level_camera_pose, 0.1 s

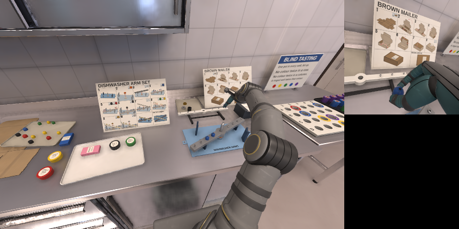R 317 409 629, -35 91 23, 53 -1 85, 7, tips 13 27 104, 13 55 105, 6 38 55. Base. Camera 565, 0 61 80, 100 0 0
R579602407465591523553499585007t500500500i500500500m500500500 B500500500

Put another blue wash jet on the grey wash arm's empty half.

R581606402467591526560499580000t500505499i501495499
